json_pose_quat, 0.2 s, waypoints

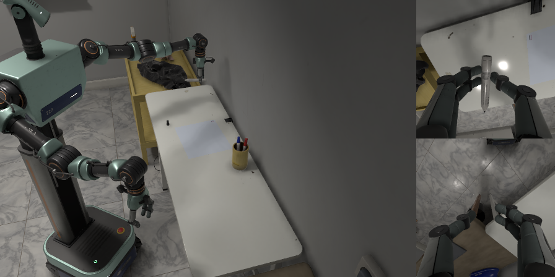R 655 -238 1049, 0 0 -100, 0 100 0, 33, tips 0 -26 146, 12 24 147, -12 24 147. L 371 785 1025, 0 0 -100, 41 -91 0, 12, tips 0 15 145, 12 -14 146, -12 -13 146. Camera 1213 -850 2046, -34 70 -62, 90 44 0
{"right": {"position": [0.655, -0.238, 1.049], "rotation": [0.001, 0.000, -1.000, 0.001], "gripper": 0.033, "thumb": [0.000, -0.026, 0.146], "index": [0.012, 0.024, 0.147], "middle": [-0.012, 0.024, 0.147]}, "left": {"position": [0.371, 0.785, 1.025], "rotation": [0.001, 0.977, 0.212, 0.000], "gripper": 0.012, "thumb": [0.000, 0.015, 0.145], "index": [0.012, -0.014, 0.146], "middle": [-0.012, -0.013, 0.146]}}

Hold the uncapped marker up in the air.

{"right": {"position": [0.655, -0.238, 1.070]}, "left": {"position": [0.371, 0.785, 1.045], "rotation": [0.002, 0.977, 0.212, -0.001], "gripper": 0.000, "thumb": [0.000, 0.003, 0.140], "index": [0.012, -0.006, 0.143], "middle": [-0.012, -0.005, 0.143]}}
